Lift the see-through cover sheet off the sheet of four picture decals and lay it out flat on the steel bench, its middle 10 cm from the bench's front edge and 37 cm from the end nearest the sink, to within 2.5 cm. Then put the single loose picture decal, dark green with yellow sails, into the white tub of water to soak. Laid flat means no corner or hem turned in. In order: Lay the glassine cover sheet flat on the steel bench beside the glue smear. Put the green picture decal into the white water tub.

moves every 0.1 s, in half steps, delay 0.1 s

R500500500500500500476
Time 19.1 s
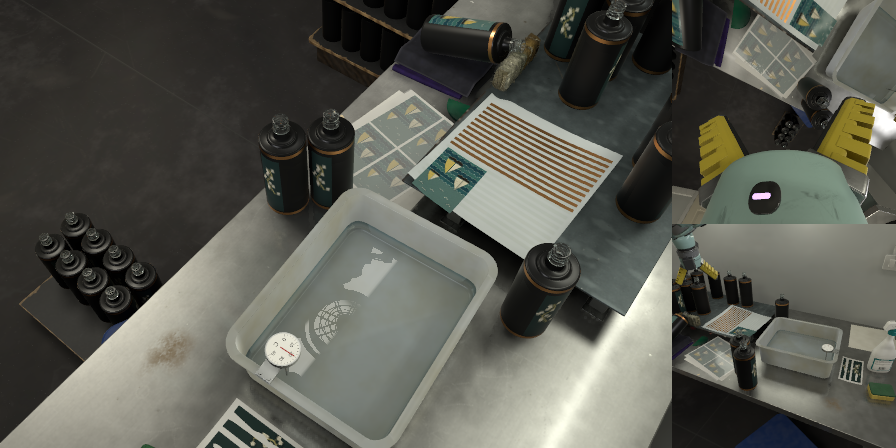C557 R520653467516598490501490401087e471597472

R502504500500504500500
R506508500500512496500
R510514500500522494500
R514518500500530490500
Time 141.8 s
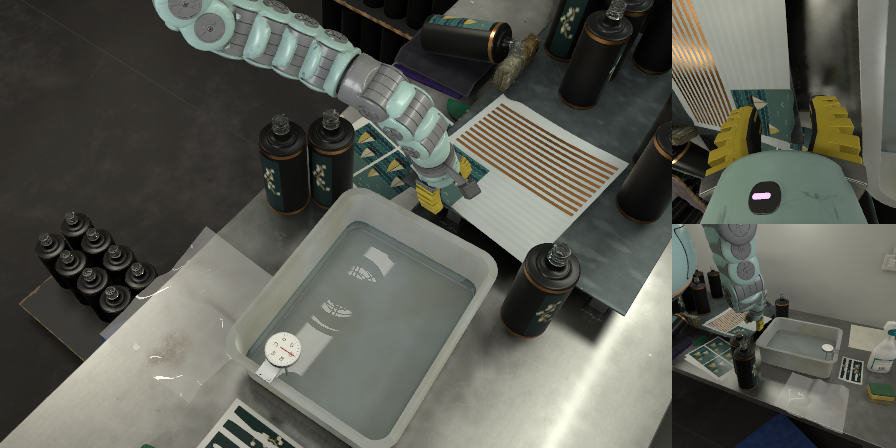C557 R549727417534593514436534431053e497663427

R502528500e502536508
Re502520506
hold
hold
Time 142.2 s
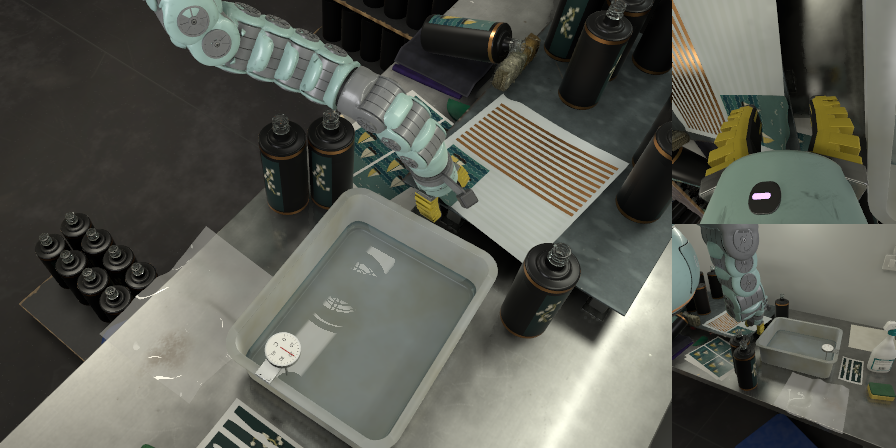C557 R550730417534593514436534431053e497668427

R502514504500500500470
R504526506
R502530506
R500524502
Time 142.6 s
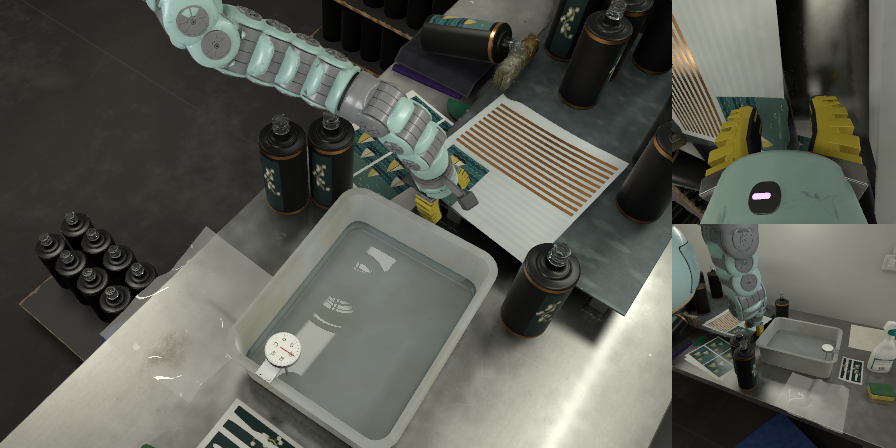C557 R550734418534593514436534431052e497669425

R498514502
R500504500
hold
hold
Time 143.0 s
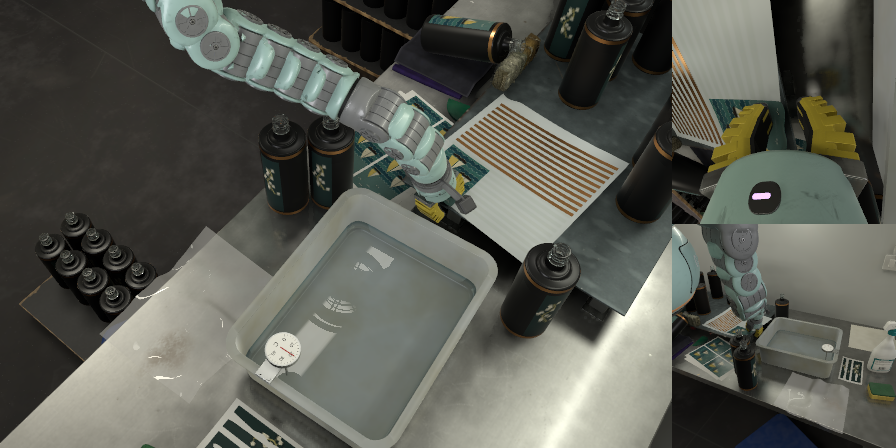C557 R550736418534593514436534431024e497670424

hold
hold
R502502500500500500476
R502502502
hold
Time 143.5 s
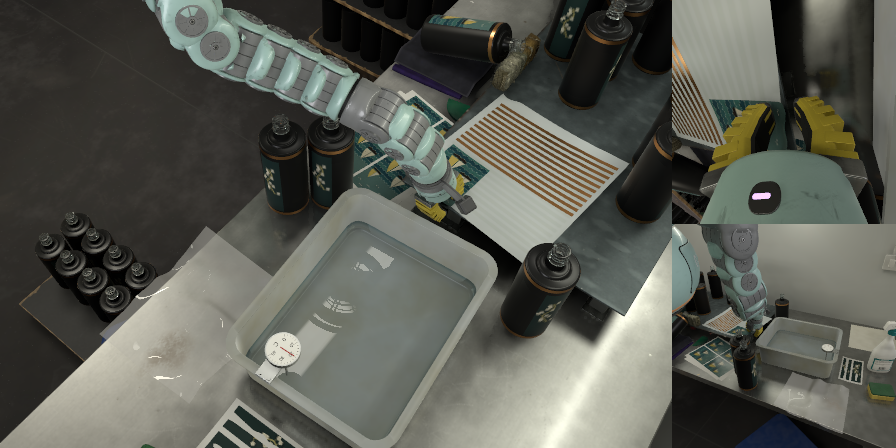C557 R550736418535593514436534431024e497670424

hold
hold
hold
hold
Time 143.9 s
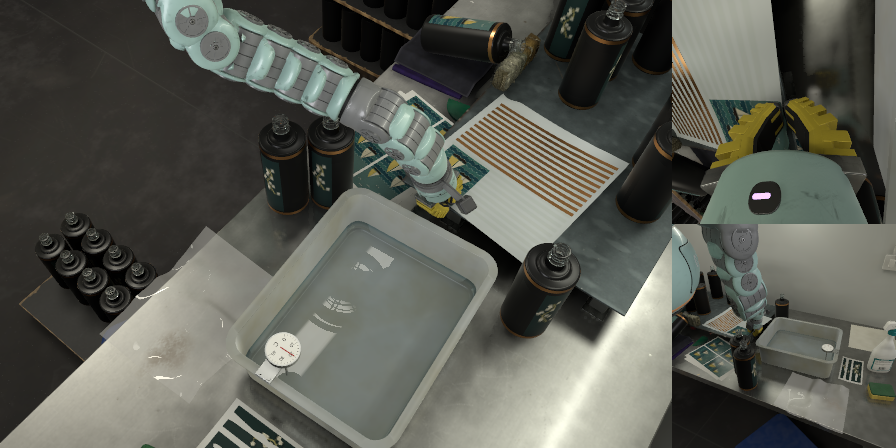C557 R550736419534593514436534431002e497670424

hold
hold
hold
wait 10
R502498500498500498500
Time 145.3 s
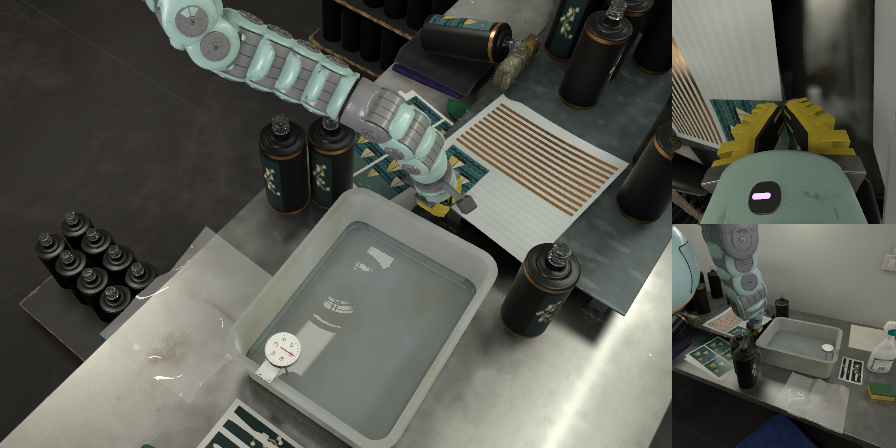C557 R550736419534593514436534431000e497670424

R504494502494502498500
R504490502492502498500
R502490500488502498500
R500492502480504496500
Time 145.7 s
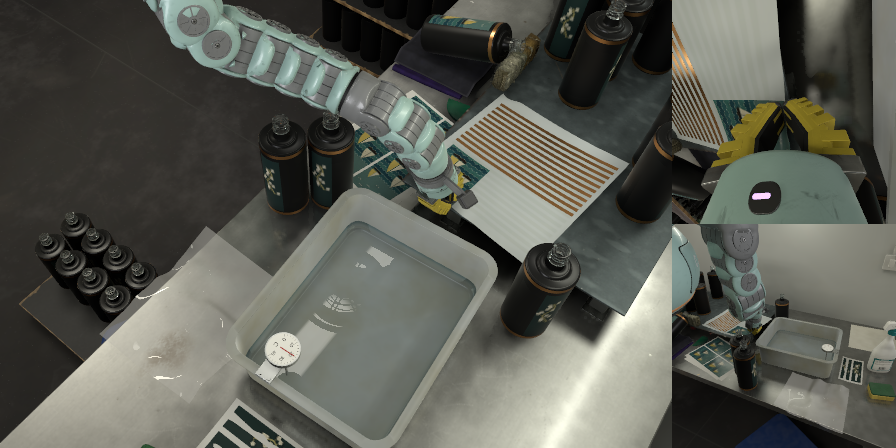C557 R551734419536593509436532430000e497670428

R500492504472506494500
R502494504468508494500
R502496504468508494500
R504494504468506494500
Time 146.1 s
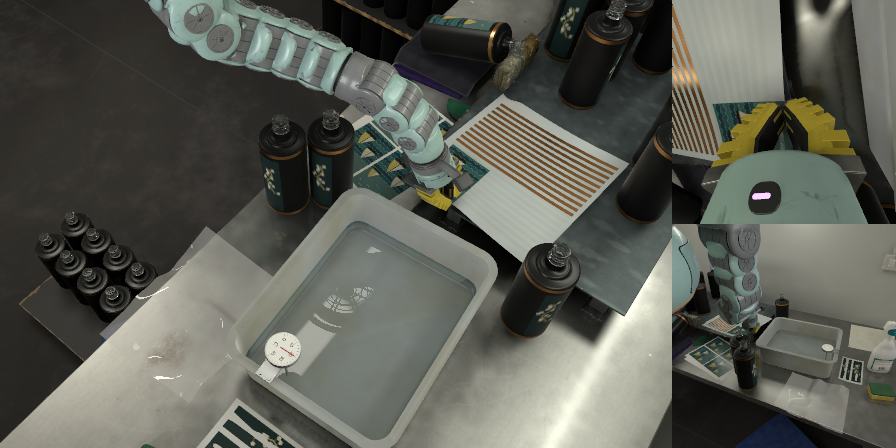C557 R551733419540591488434520428000e494671440

R502494504472506494500
R504496504478504496500
R504496502486504496500
hold
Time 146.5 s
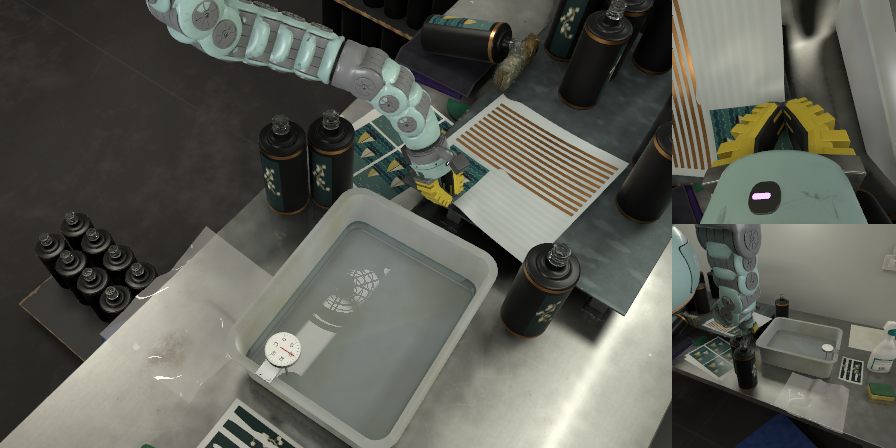C557 R551732420543586473432511427000e492672445

R500500502
hold
hold
hold
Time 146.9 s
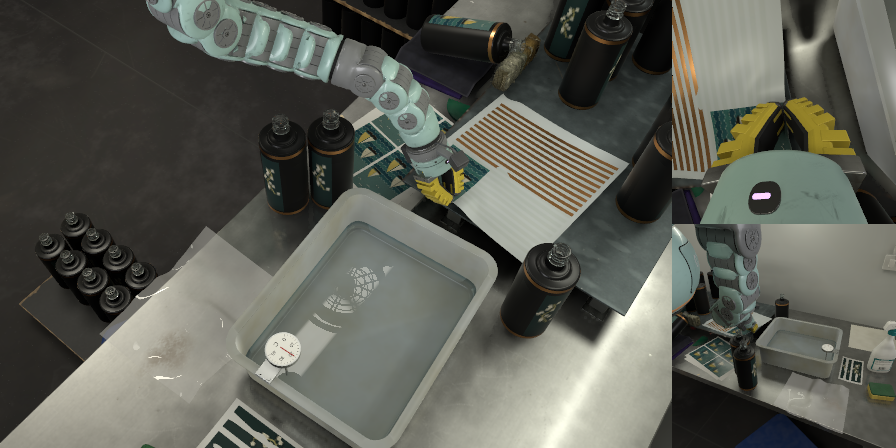C557 R551732420543586472432510427000e492673446

hold
hold
hold
hold
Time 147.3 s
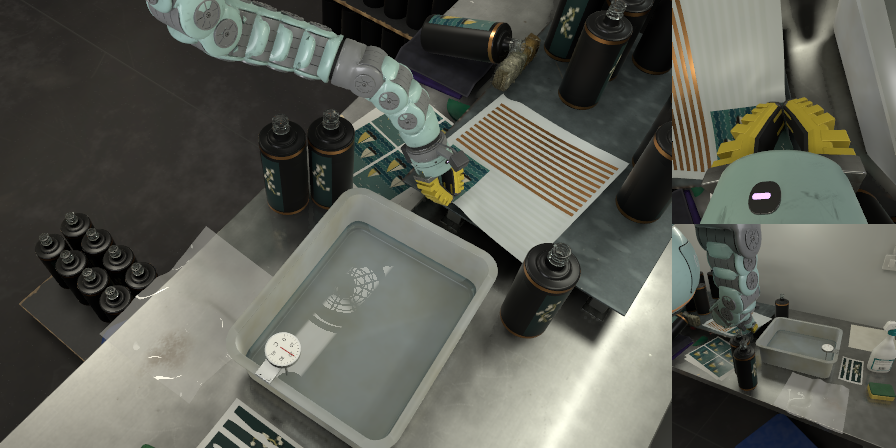C557 R551732420543586472432511427000e492673446

hold
hold
hold
hold
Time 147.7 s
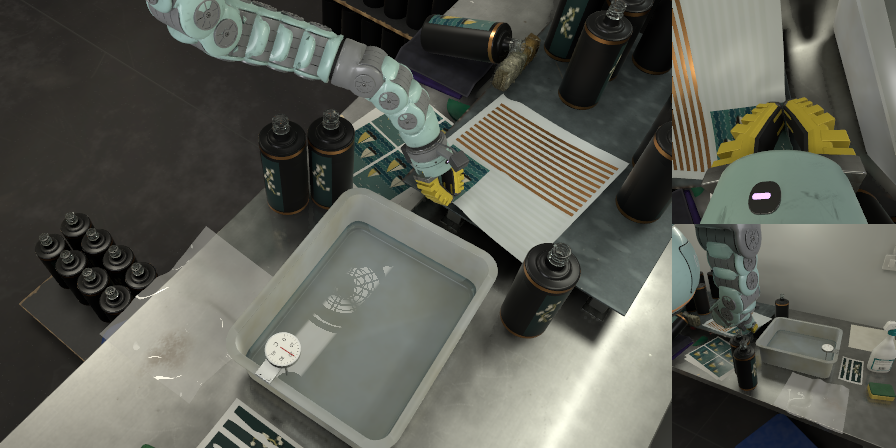C557 R551732420543586472432511427000e492673446

hold
hold
hold
hold
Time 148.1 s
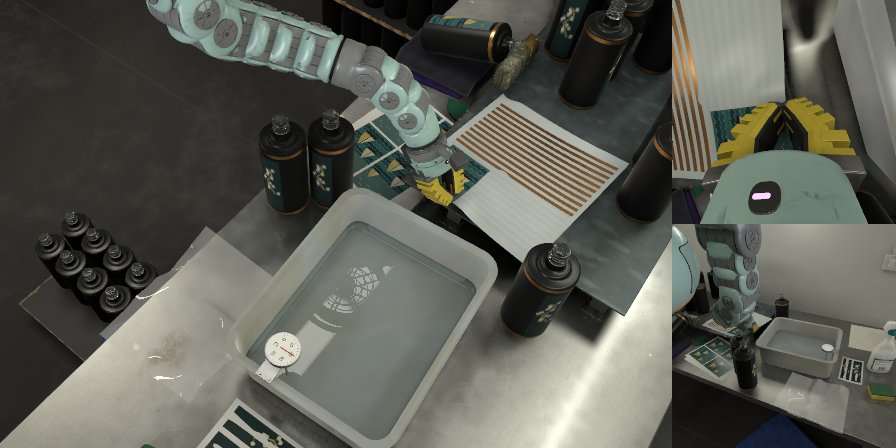C557 R551732420543586472432511427000e492673446

hold
R500500502
hold
R498500504
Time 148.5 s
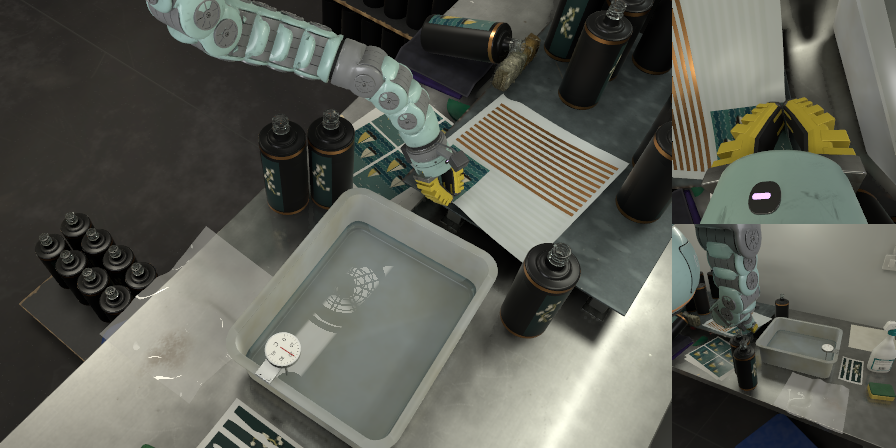C557 R551732420543586472432511427000e492673446

R498500504
R498500504
R498500504
hold
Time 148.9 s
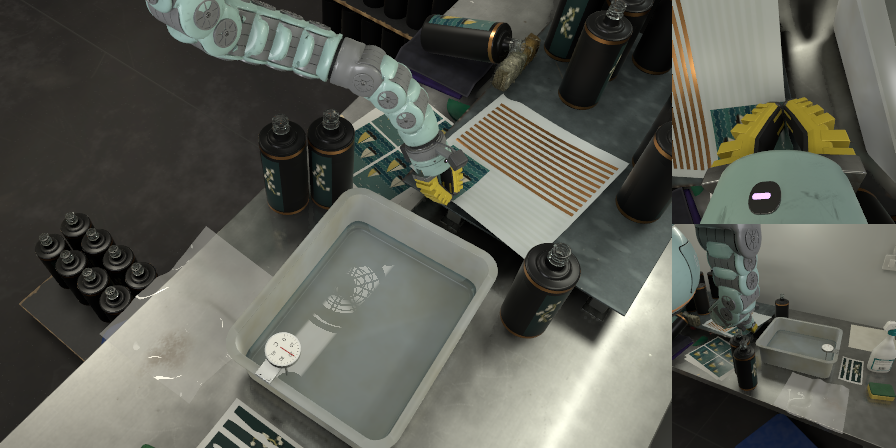C557 R551732421543586472432510427000e492673446

R496500504
R496500502
hold
R498500502
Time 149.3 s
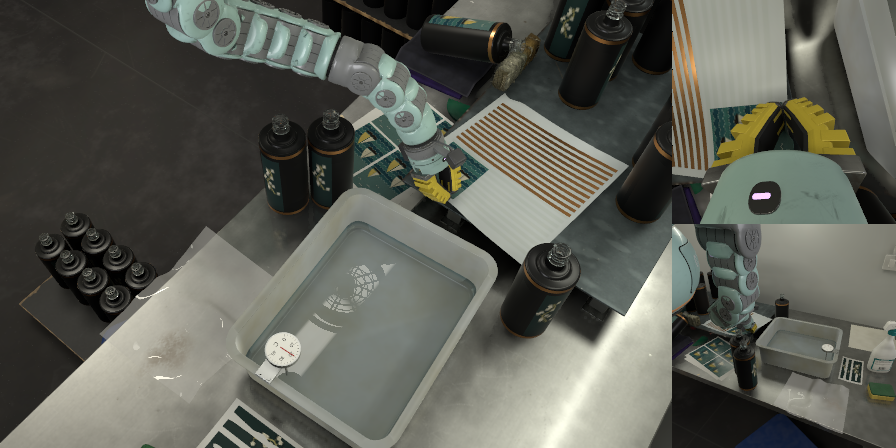C557 R550732422543586472432511427000e491673447

hold
R496500502
R496500502
hold
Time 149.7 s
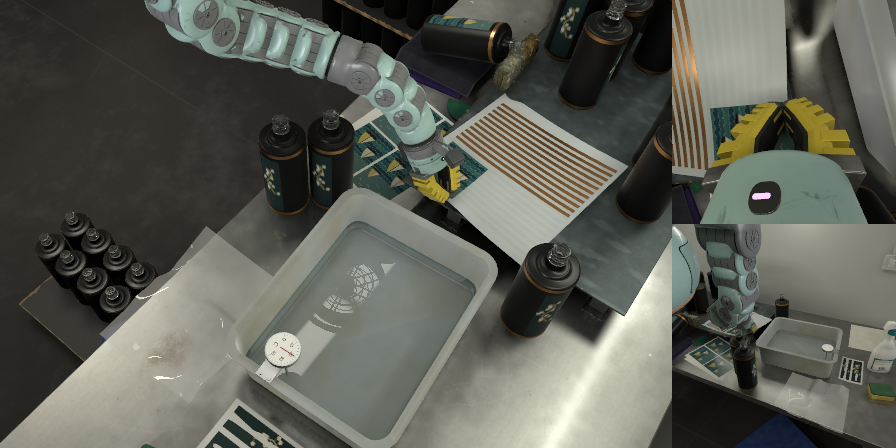C557 R549732422543586472432511427000e490672448

R498500502
hold
hold
hold
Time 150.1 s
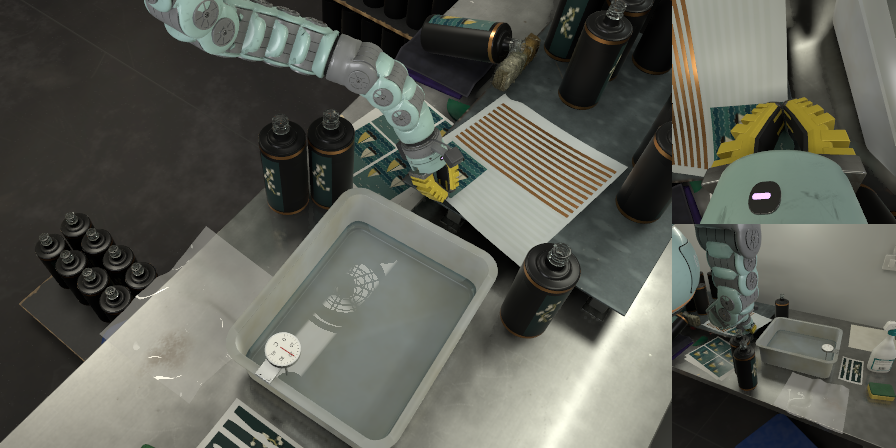C557 R549732422543586472432511427000e490672448

hold
hold
hold
hold
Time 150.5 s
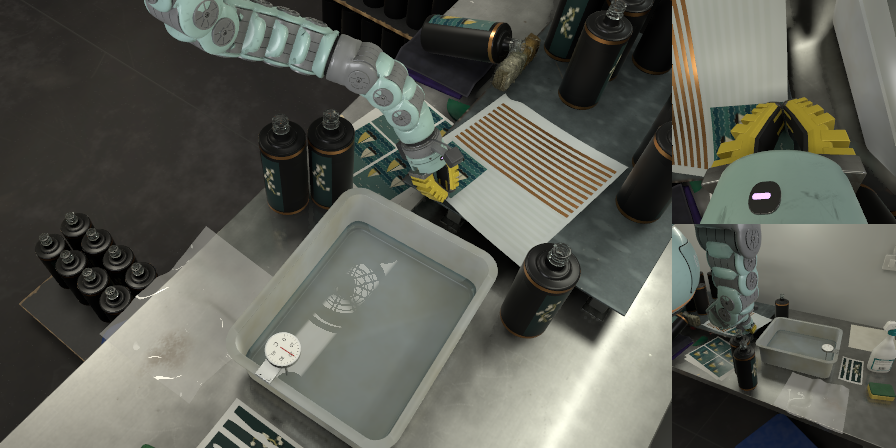C557 R549732422543586472432511427000e490672448

hold
hold
hold
hold
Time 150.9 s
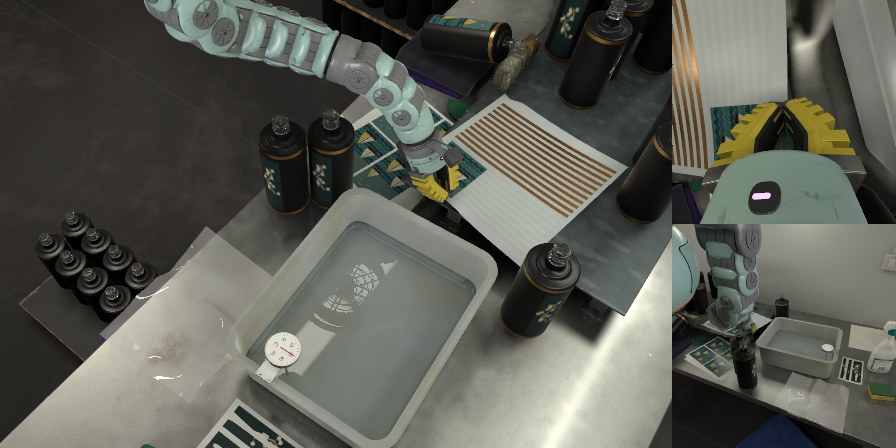C557 R549732422543586472432511427000e490672448

hold
hold
hold
hold
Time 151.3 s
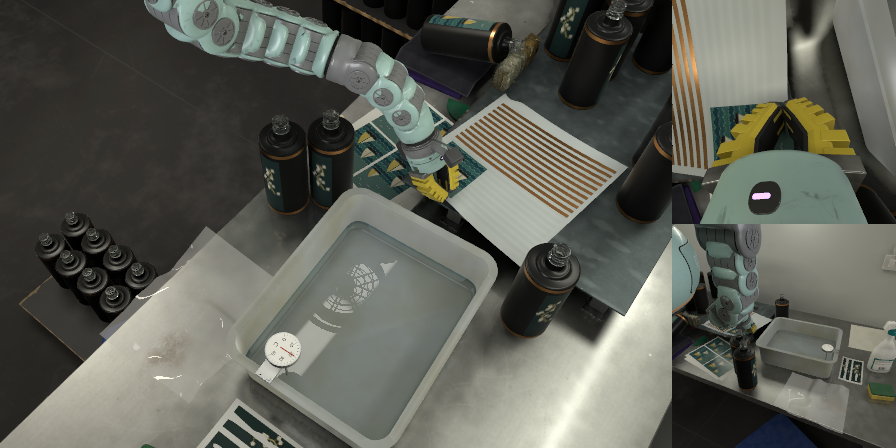C557 R549732422543586472432511427000e490672448

hold
hold
R502500500502498502500
R502502496510496504500
R504502492518494504500
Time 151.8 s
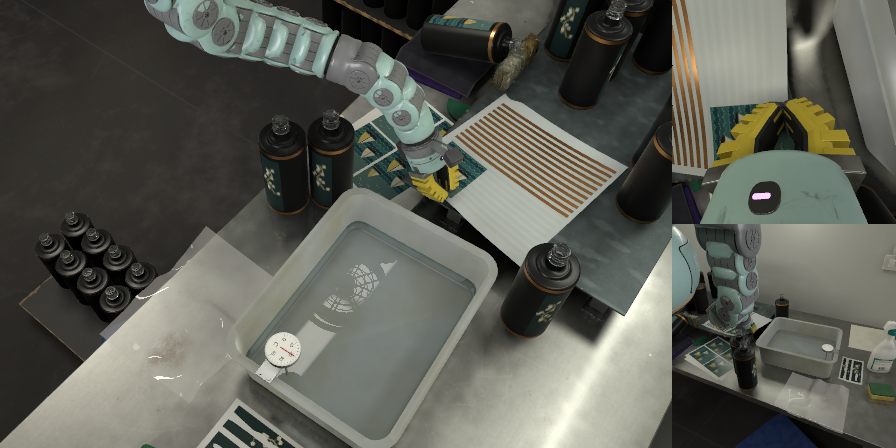C557 R549732422542587474433511427000e491672447

R506500490522492504500
R508500490522492504500
R508500488522492506500
R506502488522492506500
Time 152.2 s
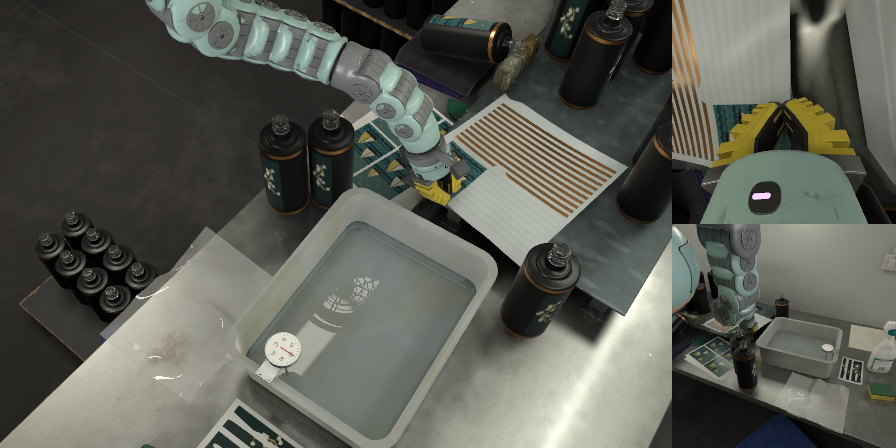C557 R550732421540591489436520426000e495670440

R508500486520492504500
R508502484520492504500
R506504484514494504500
R504506484508496502500
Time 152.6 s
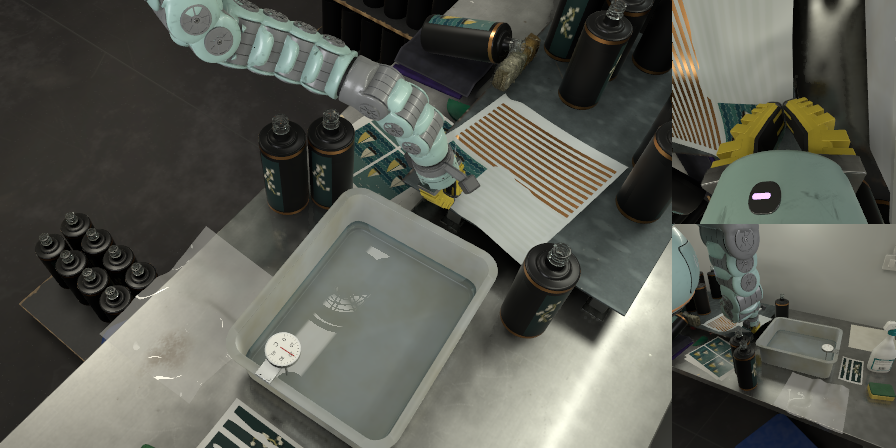C557 R552733420536593505439528426000e498669429

R506508490506498500500
R500512496506498502500
R498510492504500502500
R498506494
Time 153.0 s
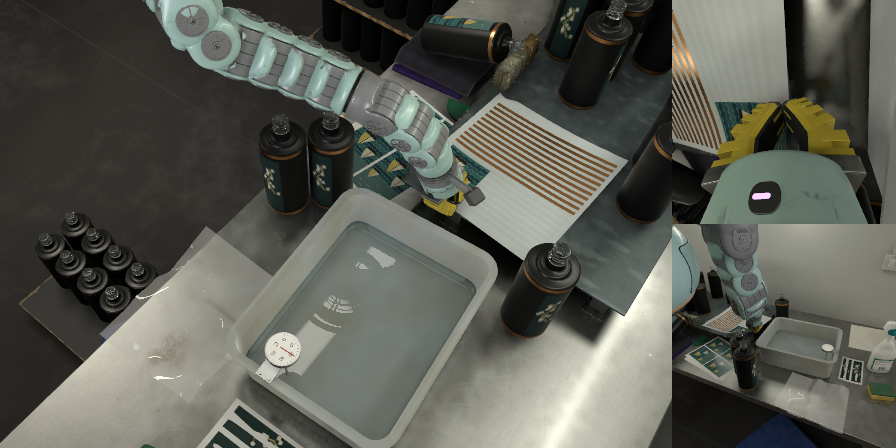C557 R553735417536593509439530426000e498669423

R498502498502500500500
hold
hold
hold
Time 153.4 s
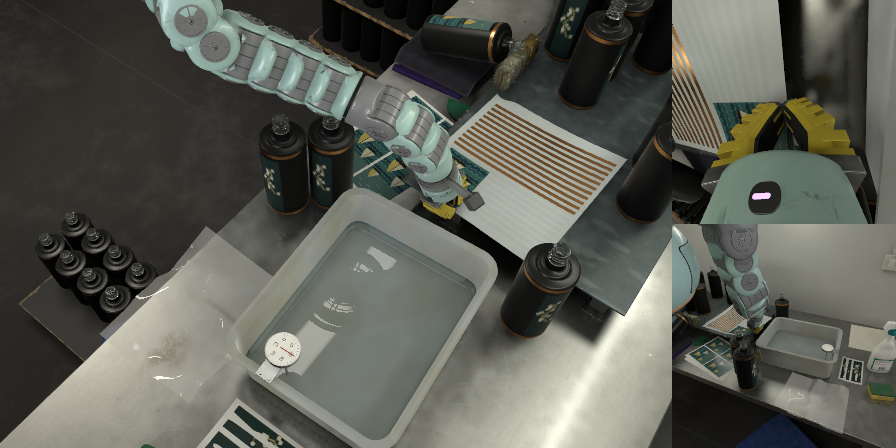C557 R552735417535593510439531427000e498669423

R500502500500500500540
R500502500500500500540
R500500500500500500540
R500500500500500500540
R500500500500500500540
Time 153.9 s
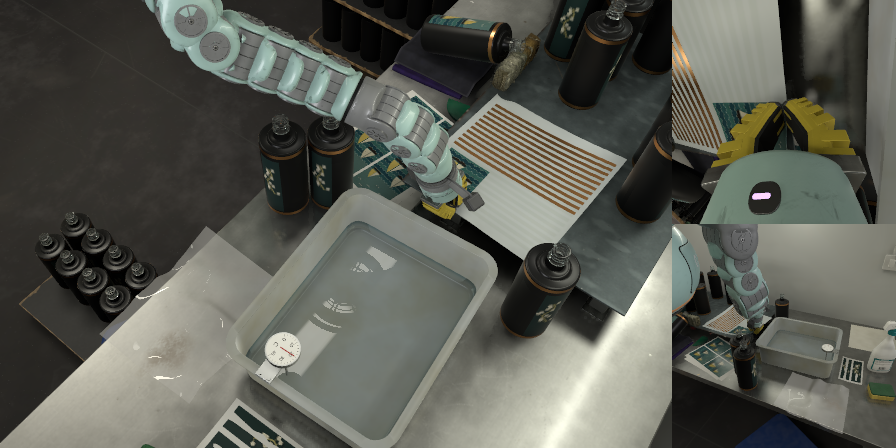C557 R552735417535593510439531427008e498669422

R500500500500500500539
hold
hold
hold
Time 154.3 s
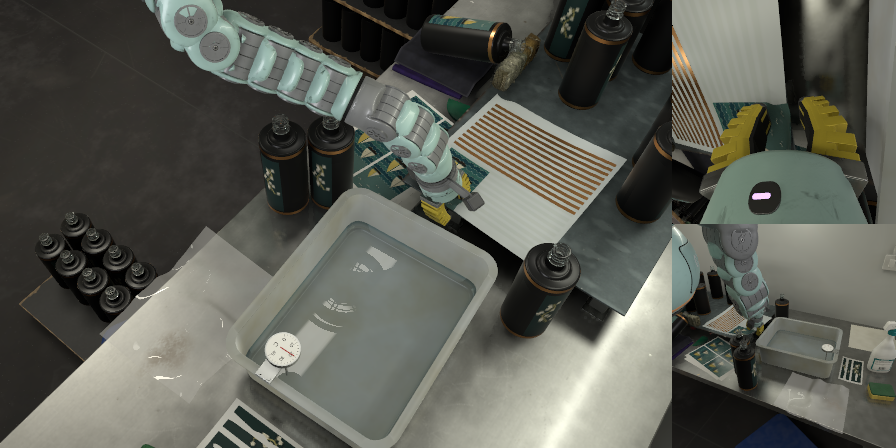C557 R552735417535593510439531427043e498669422

hold
R500498500
R500494500
R502486500
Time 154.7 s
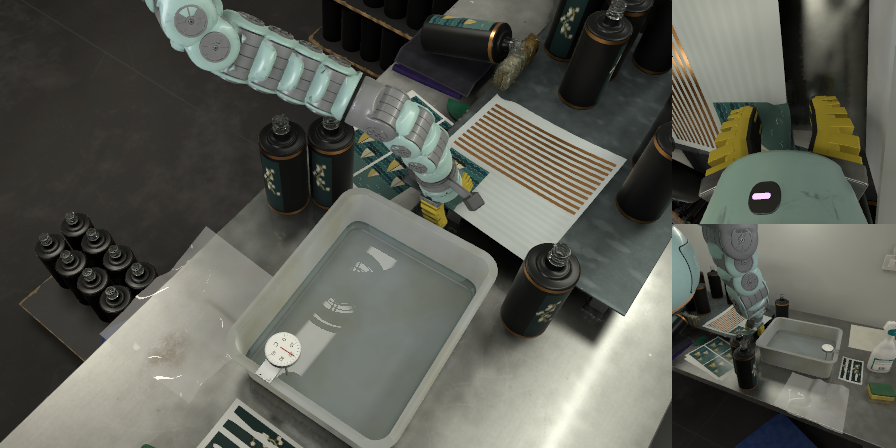C557 R552735417535593510439531427052e498669423

R500478500
R500474502
R500482500
hold
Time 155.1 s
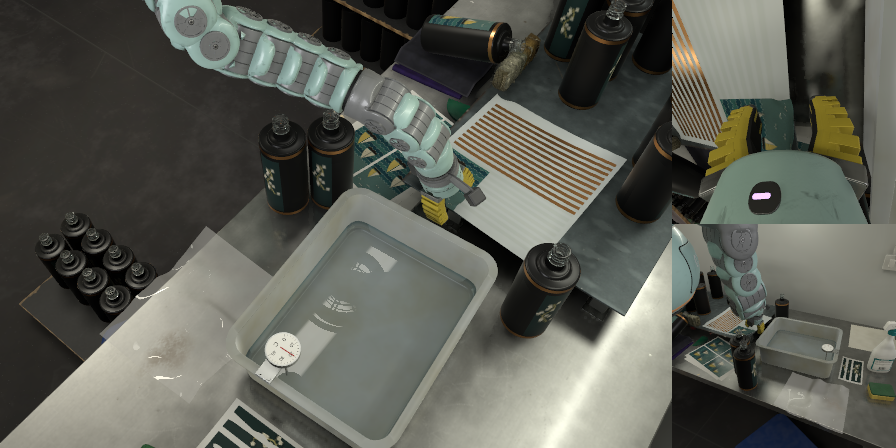C557 R553730417536593510439531427052e498667426

hold
hold
hold
hold
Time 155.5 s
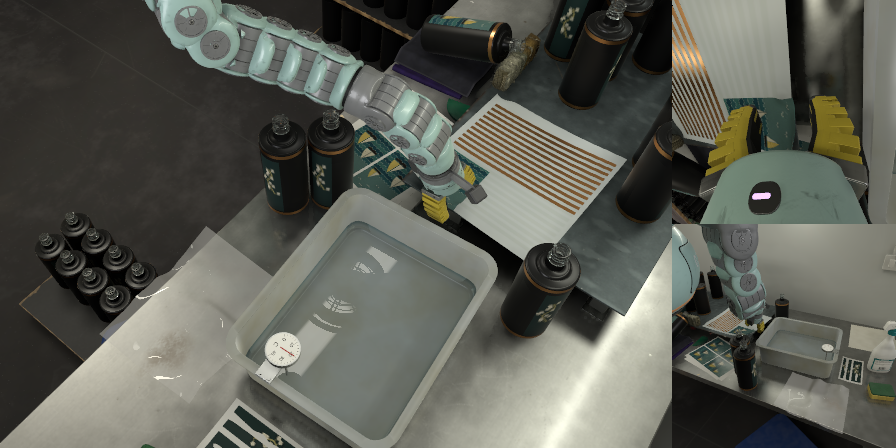C557 R552730417535593510439531427052e499667426

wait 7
R500498500
R500490500e500490500
R500474502e502474502
R502458500e500458500
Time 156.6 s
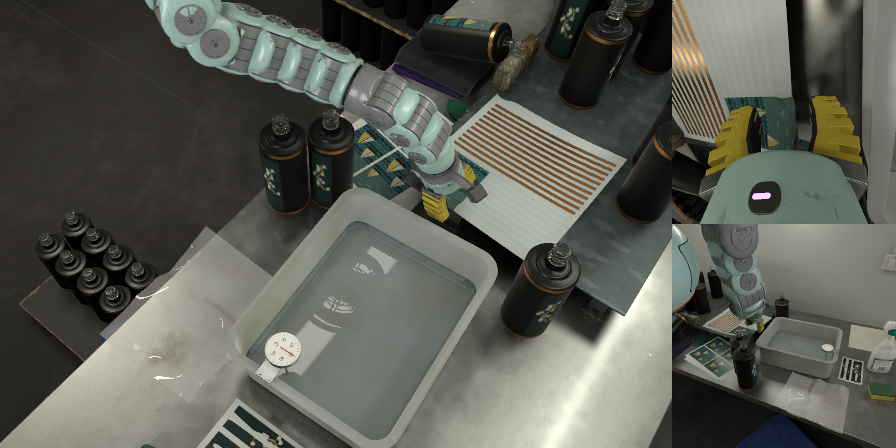C557 R552728417535593510439531427052e499664426

R500446500e500448502
R500452500
Re500474496
hold
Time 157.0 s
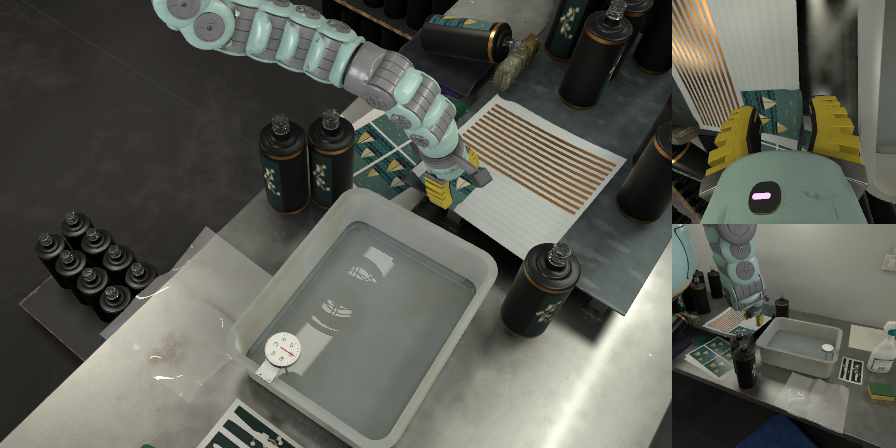C557 R552719417535593510439531427052e499656427

hold
hold
hold
hold
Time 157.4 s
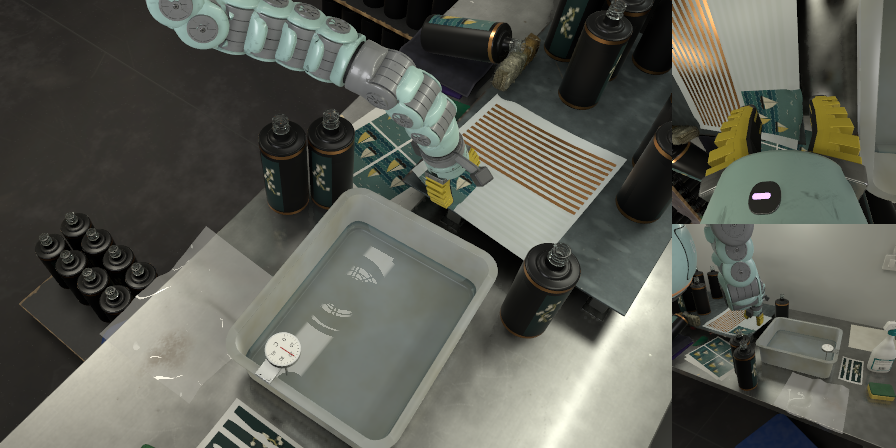C557 R553719417536593510440531427052e499655426

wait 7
R500498500
R500486500e500486500
R500468500e500470504
R502456500e502460506
R500452502e500456504
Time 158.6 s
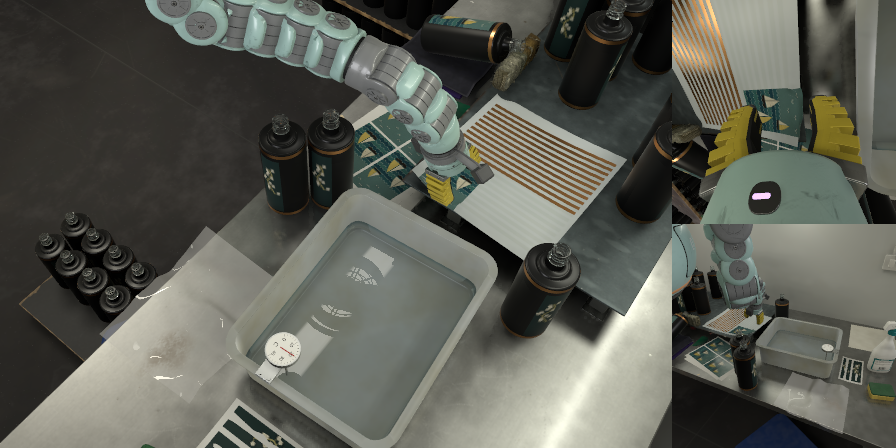C557 R553714417536593510440531427052e499650427

R500454500e500456500
R500462498e500460498
R500476500e496470492
hold
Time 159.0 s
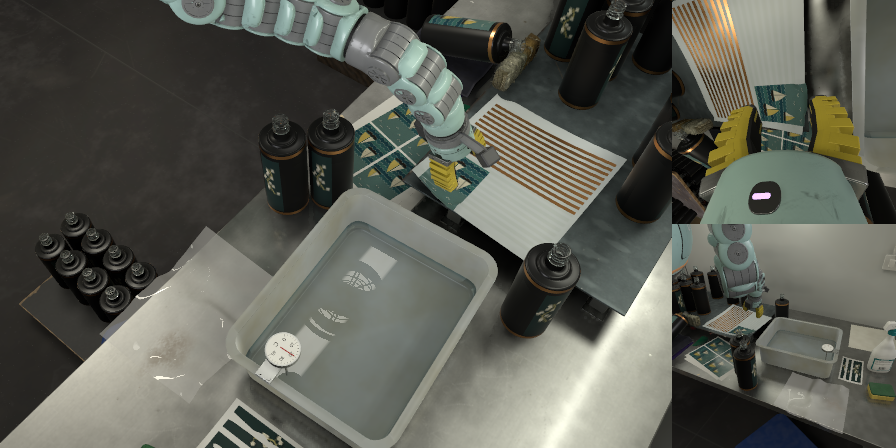C557 R553706417536593510440531427052e499642427

hold
hold
hold
hold
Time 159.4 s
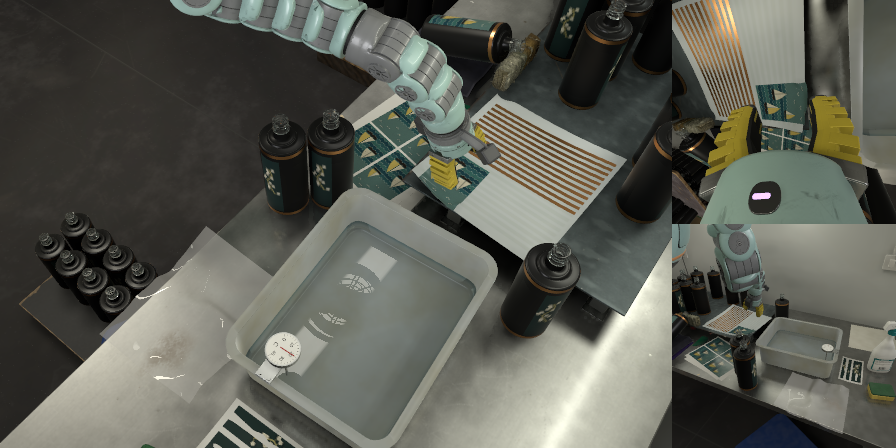C557 R553705417536593510439531427052e499642426

R490492508496500500500
R480484516494502500500
R472482522494504502500
R466480520490504502500
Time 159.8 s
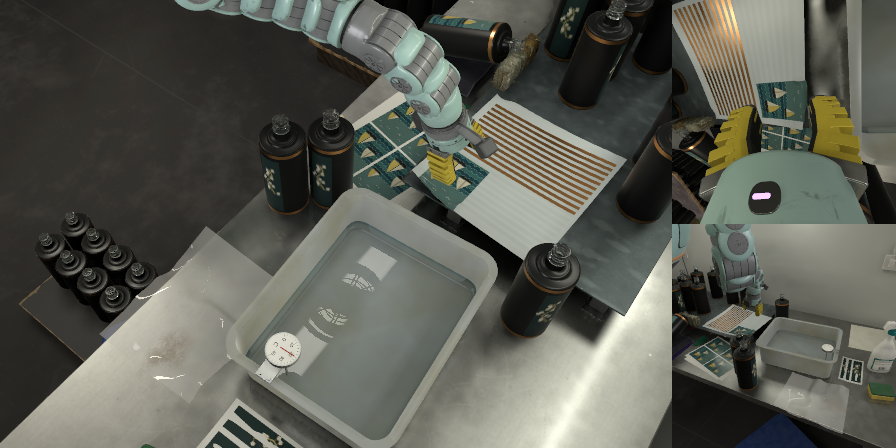C557 R550703419536593508439530427052e498640436

R464476522488504502500
R460476528488504504500
R460476528486504504500
R452476530484506504500
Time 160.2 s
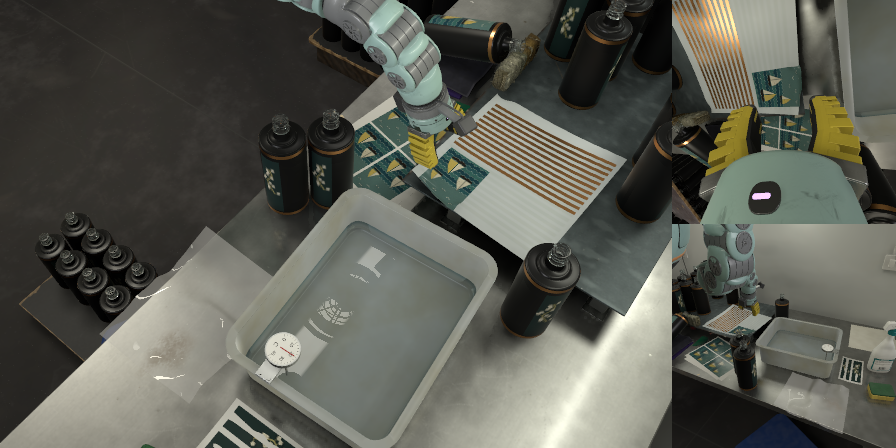C557 R542698423535594499437523426052e492638449

R442474534484506504500
R434474536482506504500
R428480534482504504500
R422490530484504504500
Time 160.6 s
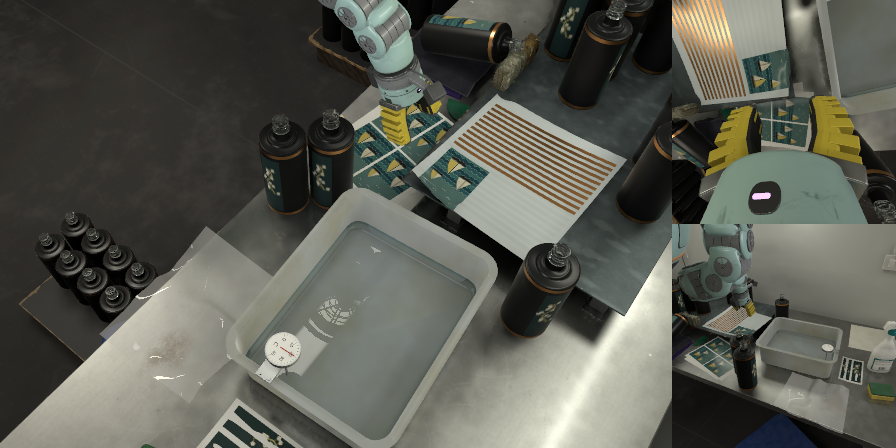C557 R529693429533594487434513426052e478637462

R418496526484504504500e406520534
R412504526484504502500e392534518
R412508524486502502500e384536500
R424508518488500502500e400530486
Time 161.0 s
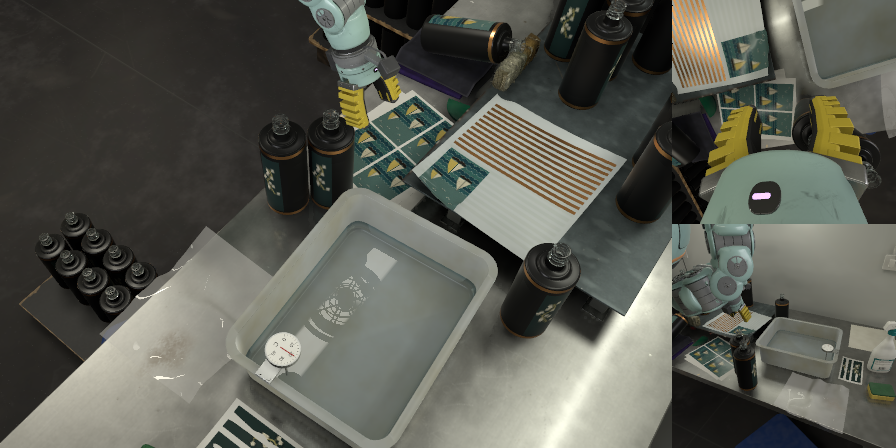C557 R512692434532592477432505427052e457642466

R444506512490500502500e424522480
R468504508494502500500e460510488
Re484504494
hold
